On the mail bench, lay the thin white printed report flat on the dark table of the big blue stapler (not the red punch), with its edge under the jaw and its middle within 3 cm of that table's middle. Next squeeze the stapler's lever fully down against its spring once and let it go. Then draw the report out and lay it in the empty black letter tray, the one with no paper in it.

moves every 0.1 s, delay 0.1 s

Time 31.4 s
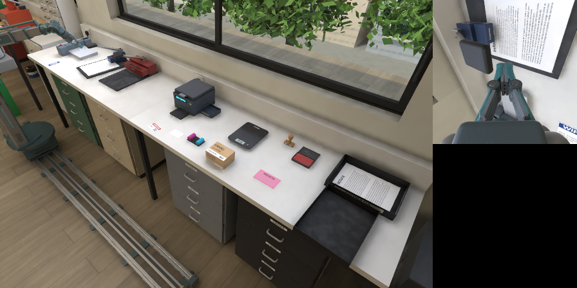C541 R223720806548578541441563450000e172680786

R505564504508500490500
R512563509507500492500
R518560514505500494500
R525557521503500496500
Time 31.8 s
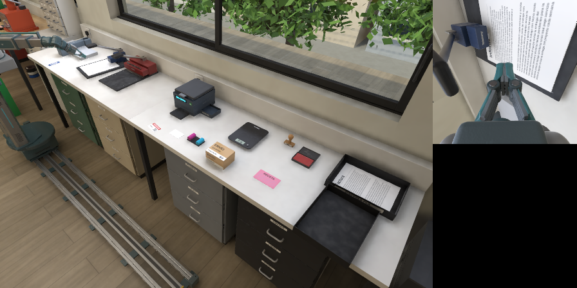C541 R226741808555569547448573456000e170703785

R529554525
R529548525
R525541521
R516532513
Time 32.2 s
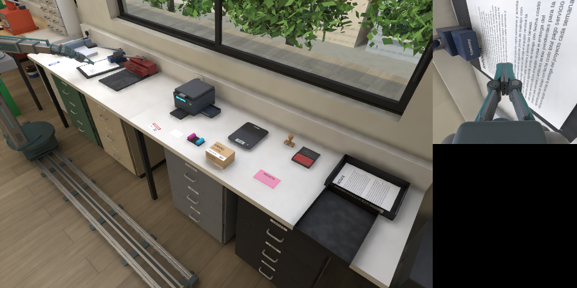C541 R236758816557567548449574456000e179718791

R508523506
R502514502
R500506500
hold
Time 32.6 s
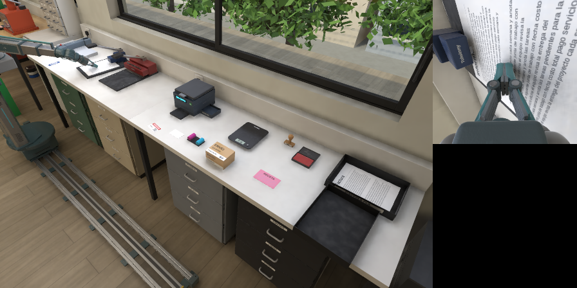C541 R238763818557566548449575457000e181723793

hold
R494504495
R486504489
R475504479
R467504472
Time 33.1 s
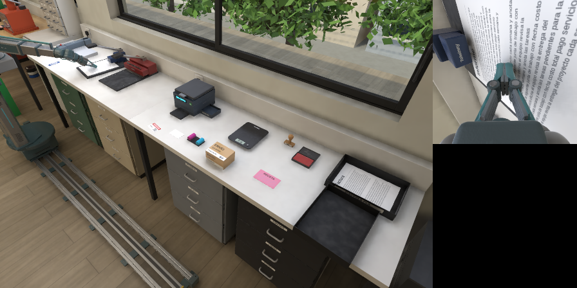C541 R234763815557566548450575457000e177723790

R461504467
R459504466
R460504467
R462504469
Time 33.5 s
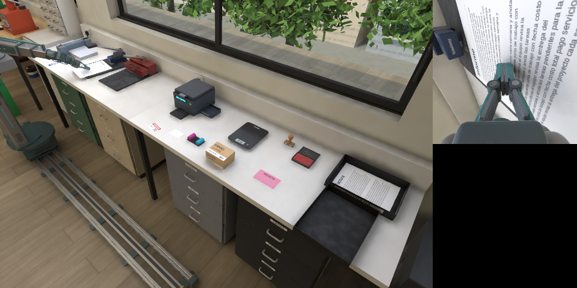C541 R221763804557566548450575457000e165723781

R464504471
R466505472
R467506472
R467507472
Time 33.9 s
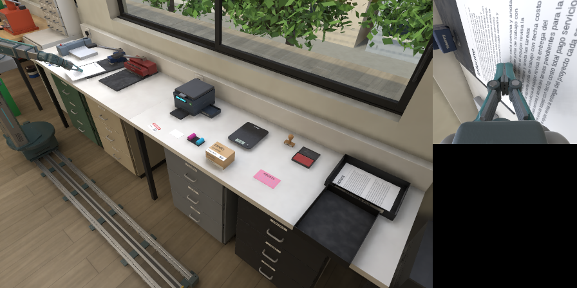C541 R210763794557566548450575457000e154722773

R467508472
R467508473
R467508473
R469508475
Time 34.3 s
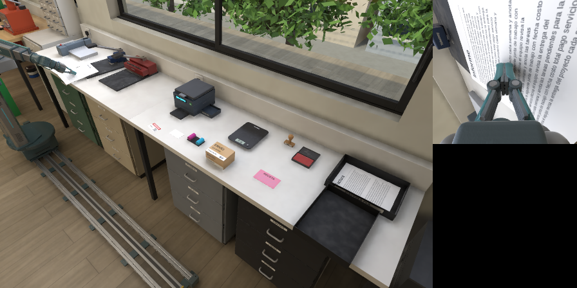C541 R199765785557566548450575457000e143723766

R477507482
hold
hold
hold
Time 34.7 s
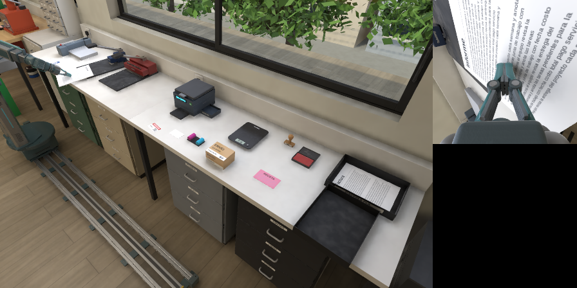C541 R193765780557566548449575457000e138724763

hold
R497494498503501495500
R491486495507503490516
R475484486511504485500
R458489477513505482530
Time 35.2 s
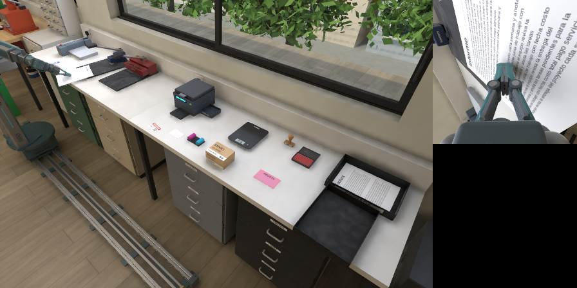C541 R192763779562560550454580462000e132725760

R446497470514505481500
R441502468515505480529
R446506471514505480500
R454510475514505480500
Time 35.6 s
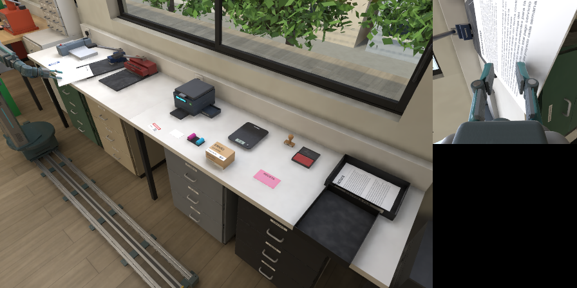C541 R174762770576536554471593479044e109736752

R469516482514506480500
R482521489515505481500
R495526496515505481500
R503527500514505482500
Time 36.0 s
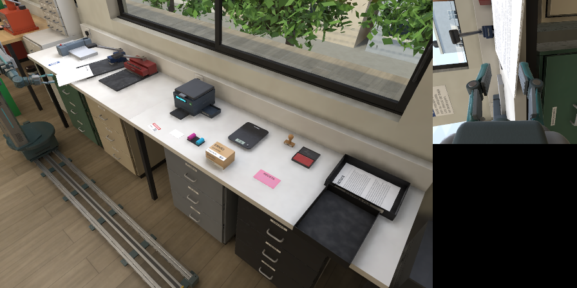C541 R164767764585508553493600497044e099754749

R504520502509504487500
hold
R500503501501500498500
hold
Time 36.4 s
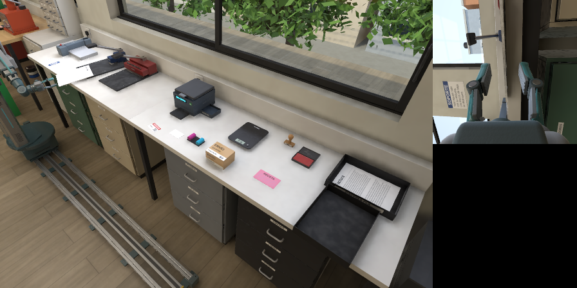C541 R165773764587490549507599507044e100765750

hold
hold
R507499504500500500492
R515498507500500500484
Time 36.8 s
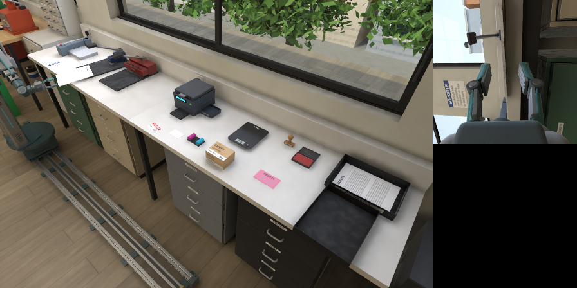C541 R165773764586490549507599507044e100765750

R521498511
R522498511500501500476
R521498511
R519498511
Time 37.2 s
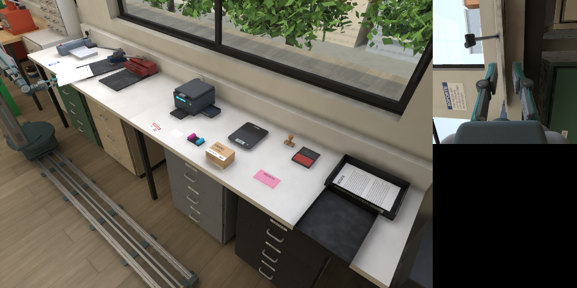C541 R172773768587490549507599507019e106765753

R514498508
hold
hold
R500500500500500500481
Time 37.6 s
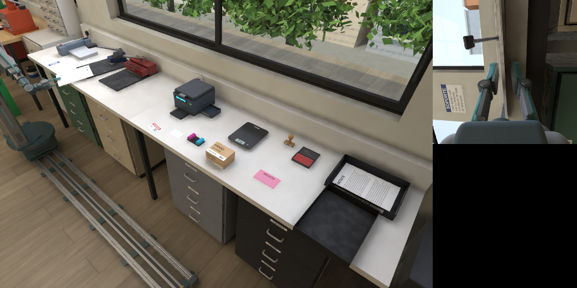C541 R176772770587490549507599507019e109764755

hold
hold
hold
hold
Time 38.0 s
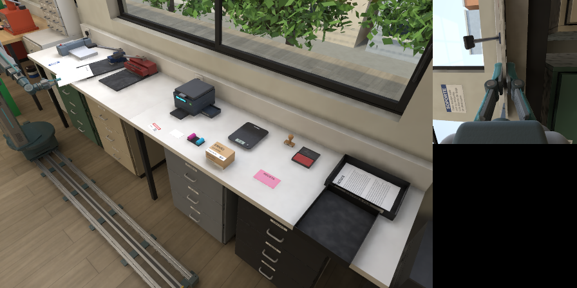C541 R176772770587490549507599507004e109764755

hold
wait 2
R499489498
R500477496
R508467489500498501500
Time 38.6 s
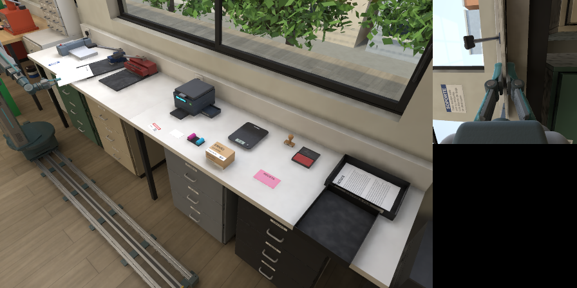C541 R176769770587491549507600506003e109762754

R519464482499495501500
R532464474499493501500
R540465469498492500500
R544464467498492501500
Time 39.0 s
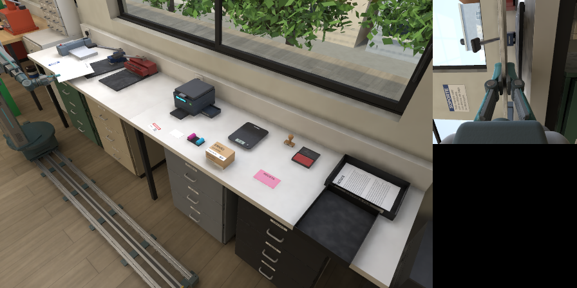C541 R184757762583494555504600505003e119751745

R544465467498491501500
R544464466498491501500
R544465466499491501500
R545464466498491501500
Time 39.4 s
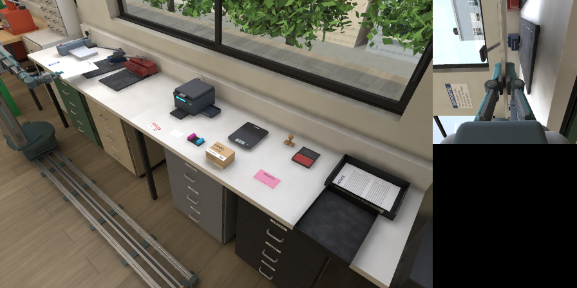C541 R200745751577498564501600502003e137740729

R545465466498491501500
R545464466498491501500
R542467468499492501500
R530476478
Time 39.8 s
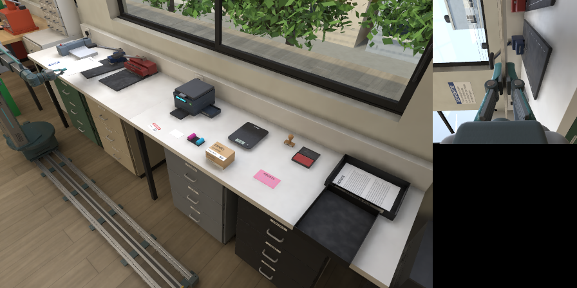C541 R215734740569502572498600499003e156729714

R515487488500498500500
R504496497
hold
hold
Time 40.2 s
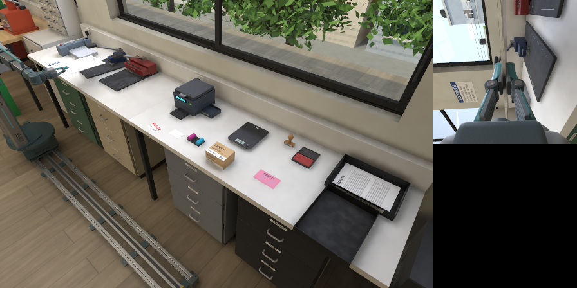C541 R219731737568503574498600498003e161726710

R500500500501500499500
hold
hold
B500499500
B500495500
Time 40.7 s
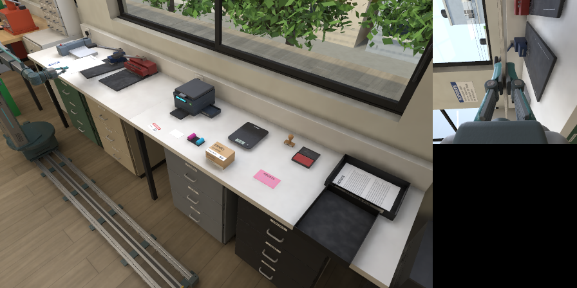C541 R219731737568502574498600499003e161726710

B500490500
B500484500
B500478500
B500472500
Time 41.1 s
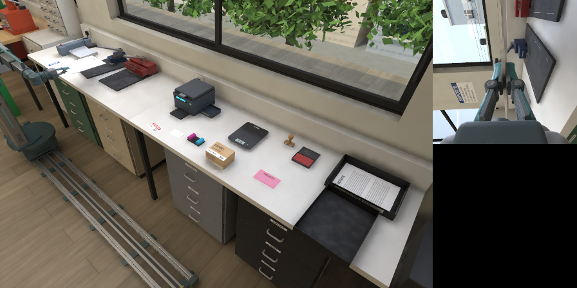C541 R222731734568502574498600498003e165726706

B500467500
B500463500
B499458500
B499453500
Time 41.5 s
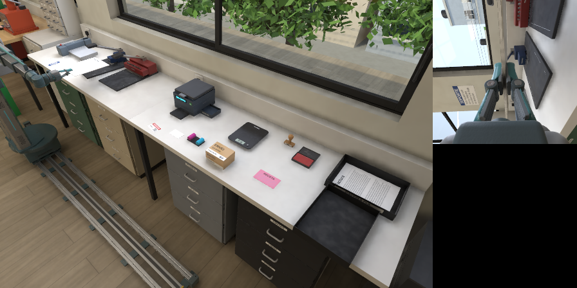C541 R233731725568502574498600498003e176726697

B500448500
B500444500
B500440500
B500437500
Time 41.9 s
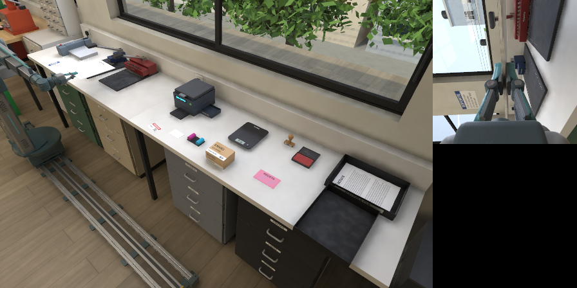C541 R249731711568502574498600498003e193726682

B500434500
B499431500
B499428500
B500426500
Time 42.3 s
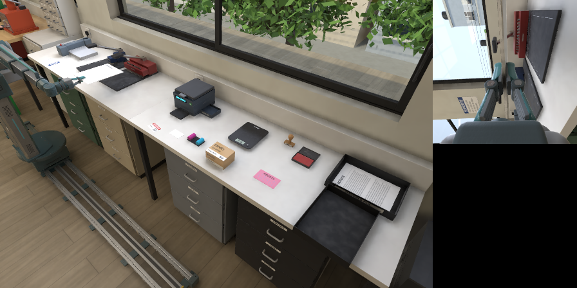C541 R270731693568502574498600498003e214726663

B500424500
B499422500
B500421500
B500421500
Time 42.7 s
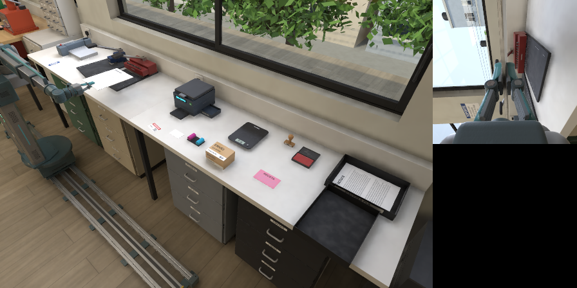C541 R293731672568502574498600499003e239726643

B499421500
B499421500
R499499499501500499500 B500421500
R501500501 B500422500
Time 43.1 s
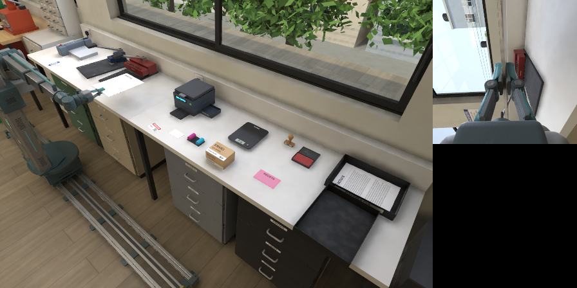C541 R318731651568502574498600499003e263726622

B500423500
B500425500
B499428501
B499431501
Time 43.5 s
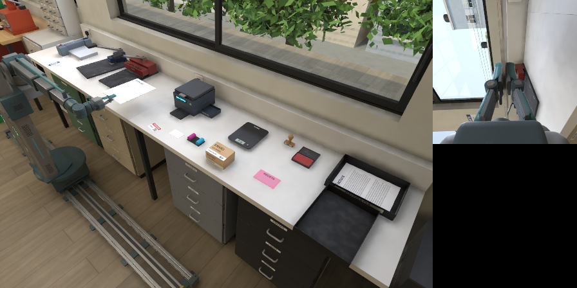C541 R342731631568502574499600499003e287726602

B500433500
B500436499
B499440500
B500444500
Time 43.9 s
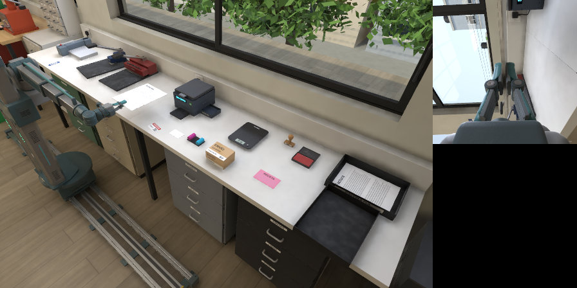C541 R363731613568502574499600499003e307726584

B500448500
B500452500
B500457500
B500462500
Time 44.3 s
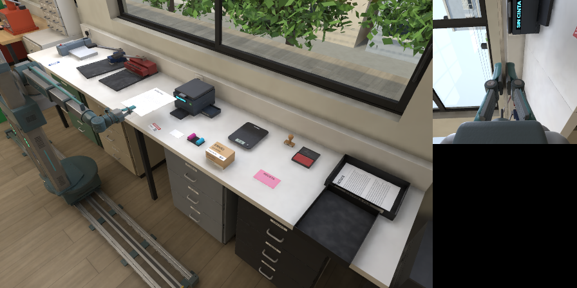C541 R379731599568502574499600499003e322726571

B499467500
B499472500
B500478500
B501483500
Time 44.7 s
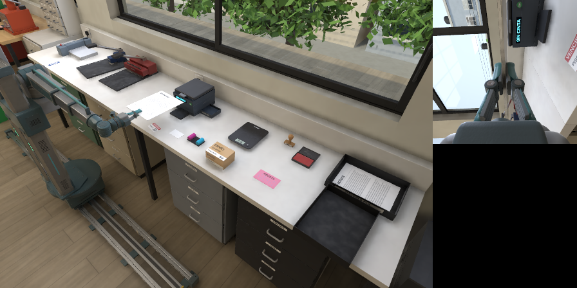C541 R388731591568502574499600499003e331726563

B500489500
B499494500
B500497500
R499499501 B500495500
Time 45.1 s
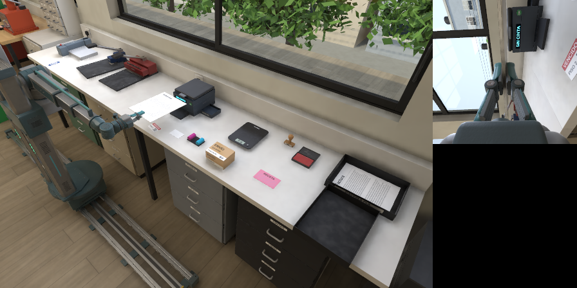C541 R391731588568502574499600499003e333726561

B500489500
B500483500
B500477500
B500472500
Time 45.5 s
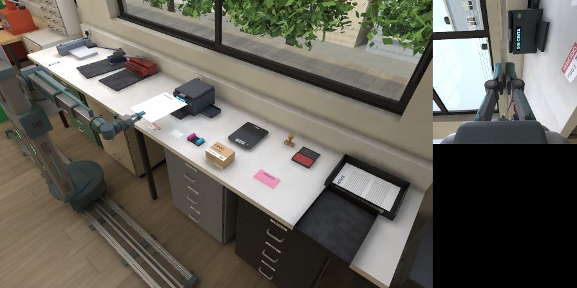C541 R395731585568502574499600499003e338726558

B500466500
B500461500
B500456500
B499452500
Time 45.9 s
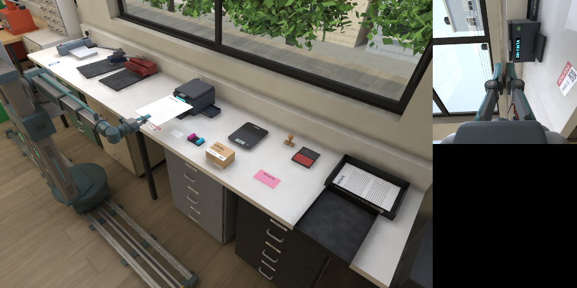C541 R406731576568502574499600499003e349726548

B499448500
B500444500
B500440500
B500436500
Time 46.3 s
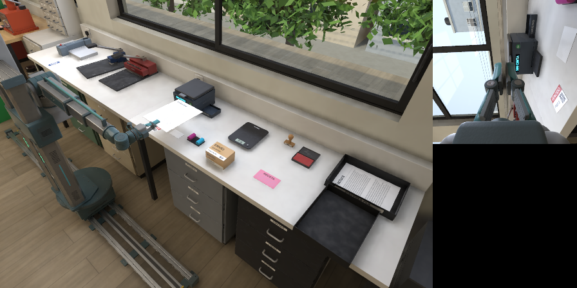C541 R422731562568502574499600499003e367726533

B500433500
B499430500
B499428500
B500426500
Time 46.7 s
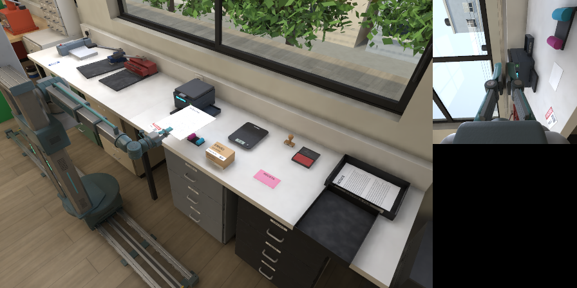C541 R443731544568502574499600499003e388726514

B500424500
B499422500
B499421500
B500421500
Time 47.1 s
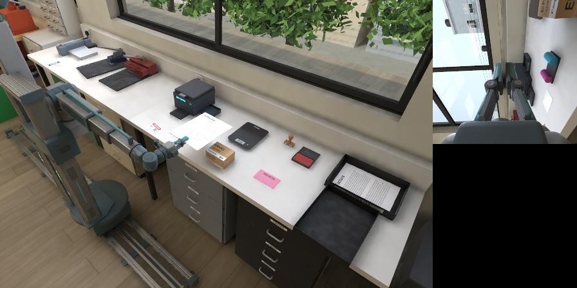C541 R467731523568502574499600499003e412726494

B500421501
B499421501
B499421500
B500422499
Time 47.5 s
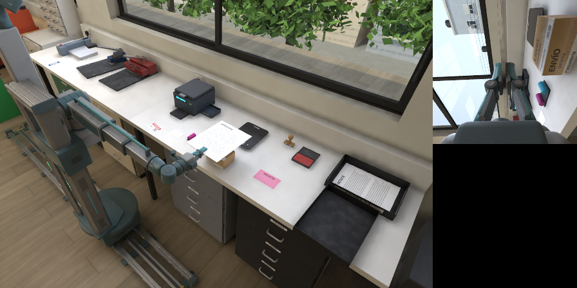C541 R492731502567502574499600499003e437726473

B500424500
B499426500
B499429500
B500431500
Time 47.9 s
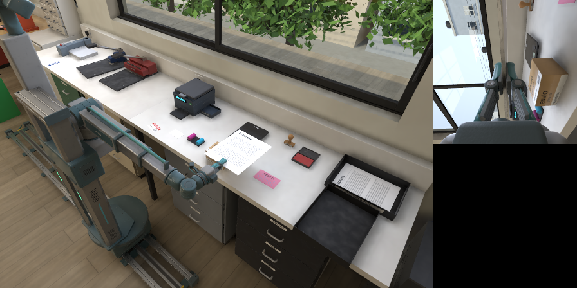C541 R515731482567502574499600499003e460726452

B500434500
B499436500
B499440500
B500444500
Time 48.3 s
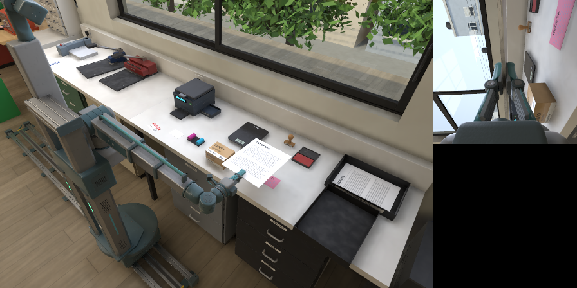C541 R535731464568502574499600499003e480726435

B500449500
B500453500
B500458500
B500463500
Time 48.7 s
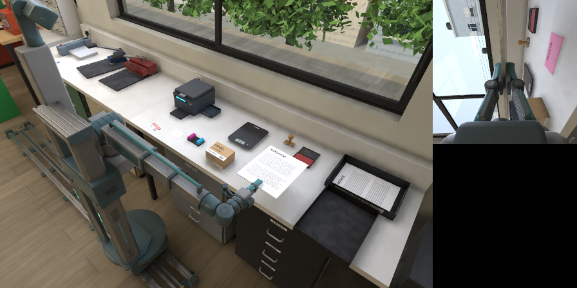C541 R551731451567502574499600499003e495726423

B500468500
B500473500
B499478500
B499484500
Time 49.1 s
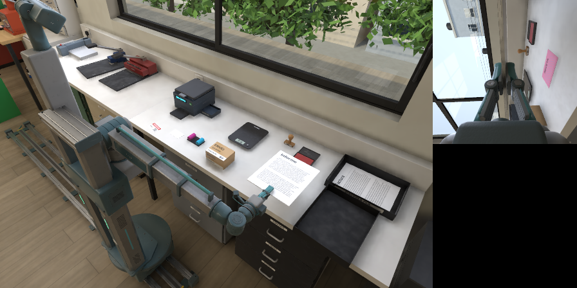C541 R561731442567502574499600499003e503726415

B500489500
hold
hold
hold
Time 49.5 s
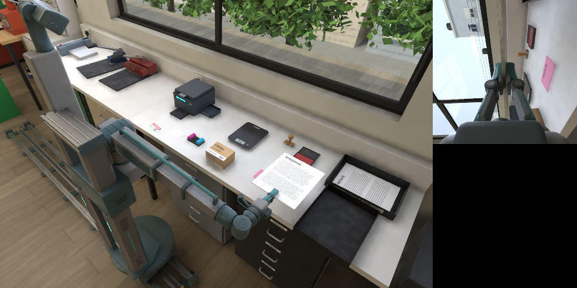C541 R564731440567502574499600499003e506726413

hold
hold
hold
hold
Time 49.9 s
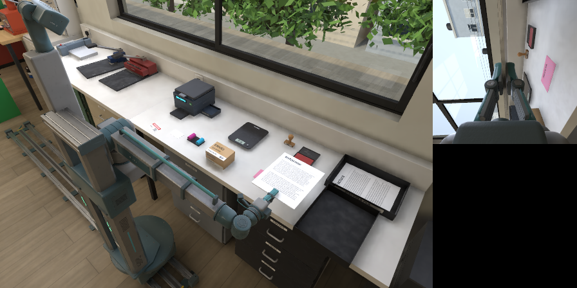C541 R564731440568502574499600499003e505726413

R517500489499500501500
R535500478498500502500
R550500468497500503500
R554500465497500503500
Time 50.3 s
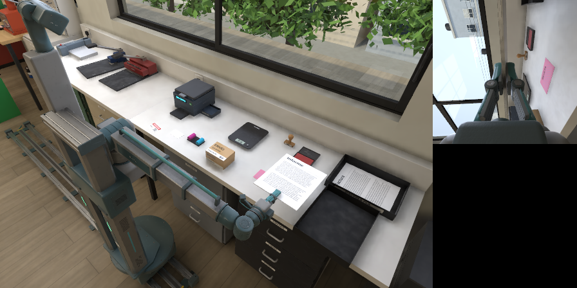C541 R570731436567505574497600497003e514725407

R553500466496500503500
R552500466496501503500
R552501466496501503500
R552501466497501503500
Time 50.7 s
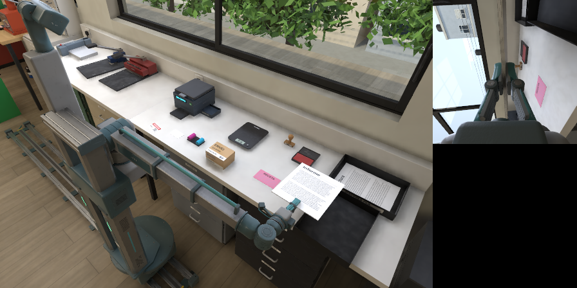C541 R588731424567511573493599492003e532722396

R552504466497500503500
R552507467497500503500
R551513467496500503500
R547516469497500503500
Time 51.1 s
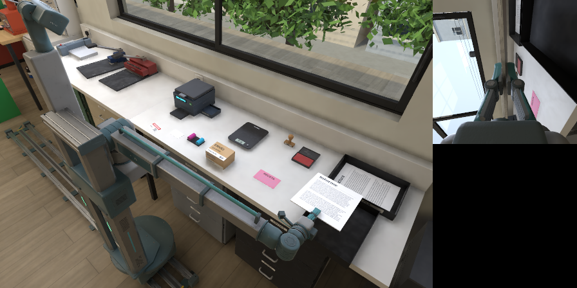C541 R606733413566517573488598487003e550721385

R533513478
hold
R504501497500501500500
hold
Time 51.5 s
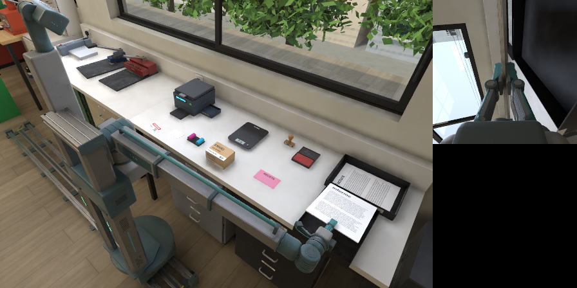C541 R617737406566521572486598485003e559723380

hold
R500500500
R501507502
R504520505
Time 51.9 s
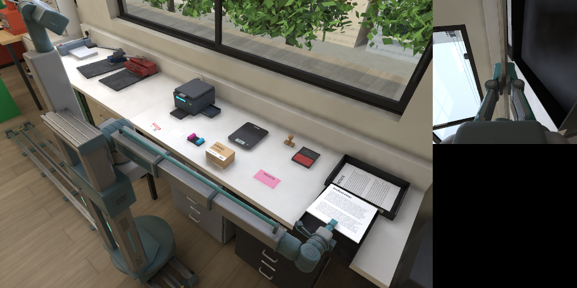C541 R617737406566521572485598484003e559723380

R505532506
R505539506
R504538504500499500500
R503533504498499501500
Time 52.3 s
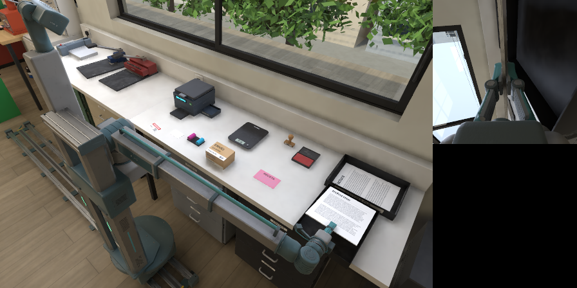C541 R618747408566521572485598485003e560734382

R503523503497500502510
R501513502
hold
R500501500
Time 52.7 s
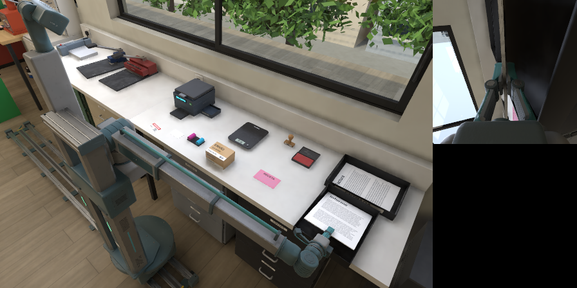C541 R619755409566524571484597482010e561738382

hold
hold
R500500501497500503509
R501501501492500508500
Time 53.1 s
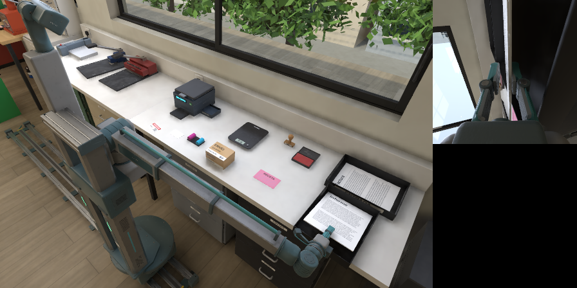C541 R619755409566524571484597482018e561737383

R502501502486500513514
R502502503483500516500
R503504503482500517515
R503505503482500516500
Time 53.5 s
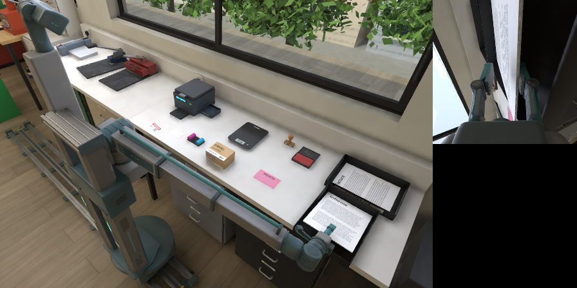C541 R620756410561544566470590468038e565727387

R504506504482500516514
R505507505482500516500
R504507504482500517510
R503508504482500517500
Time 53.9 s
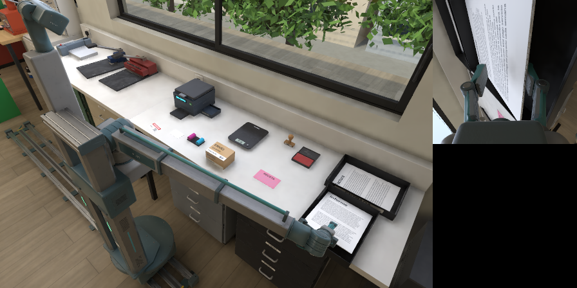C541 R621758411550567554455574450057e572717394

R503508503482500517508
R502508502482500516500
R501509501483500516503
R499509498482500516500
